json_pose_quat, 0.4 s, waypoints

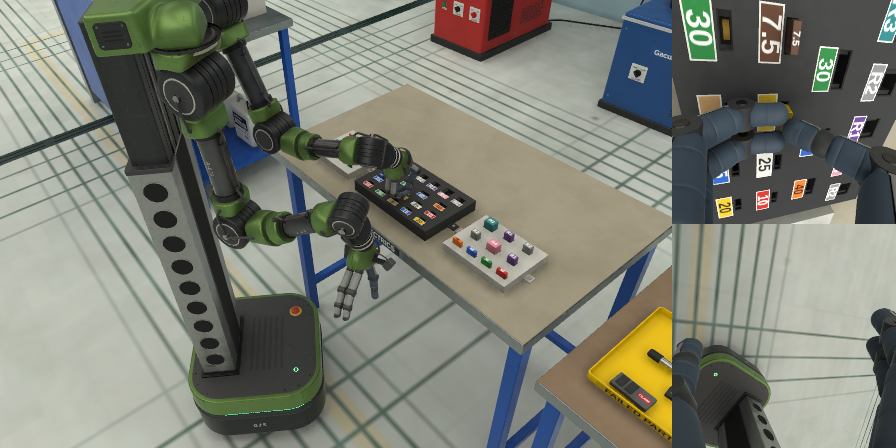R 379 -446 77, -14 -44 -89, -57 -70 43, 126, tips 0 -75 146, 12 74 147, -12 74 147. L 553 -17 49, 22 14 -96, 80 53 27, 0, tips 0 8 129, 12 -6 130, -12 -6 130. Base. Camera 344 -1299 1080, 0 75 -66, 100 -6 -7
{"right": {"position": [0.379, -0.446, 0.077], "rotation": [0.236, 0.922, -0.307, 0.001], "gripper": 0.126, "thumb": [0.000, -0.075, 0.146], "index": [0.012, 0.074, 0.147], "middle": [-0.012, 0.074, 0.147]}, "left": {"position": [0.553, -0.017, 0.049], "rotation": [0.064, 0.468, 0.874, 0.117], "gripper": 0.000, "thumb": [0.000, 0.008, 0.129], "index": [0.012, -0.006, 0.130], "middle": [-0.012, -0.006, 0.130]}, "base": [0.000, 0.000, 0.000]}

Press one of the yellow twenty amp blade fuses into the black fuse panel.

{"right": {"position": [0.378, -0.446, 0.077]}, "left": {"position": [0.549, -0.014, 0.020], "rotation": [0.063, 0.468, 0.874, 0.117], "thumb": [0.000, 0.005, 0.128], "index": [0.012, -0.004, 0.129], "middle": [-0.012, -0.005, 0.129]}}
